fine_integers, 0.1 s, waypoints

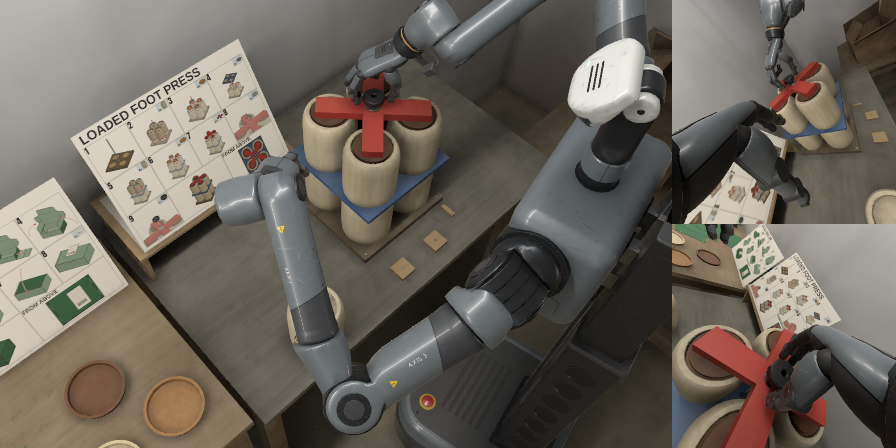R 522 -96 374, 0 -1 -100, 85 53 -1, 55, tips 17 11 124, 27 82 124, 6 82 125, -13 40 67. L 498 229 403, 5 -17 -98, -30 94 -17, 96, tips 17 13 122, 29 -106 123, 6 -107 124, -13 -40 66. Base. Camera 33 743 1399, 31 -44 -84, -82 -58 0
52245,-9592,37409,15255,27444,-191,5459,1698,1098,12369,2675,8194,12443,560,8220,12491,-1312,4035,6658,49850,22916,40310,-4805,30648,-2682,9600,1711,1266,12177,2908,-10623,12339,560,-10674,12448,-1311,-4023,6621,0,0,0

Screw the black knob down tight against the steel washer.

52349,-9503,37432,6093,30812,-191,5498,1710,1107,12372,2714,8149,12445,560,8234,12492,-1335,4038,6562,49901,22911,40303,-4944,30618,-2696,9600,1722,1265,12179,2943,-10576,12294,560,-10681,12449,-1340,-4103,6537,-7,4,5
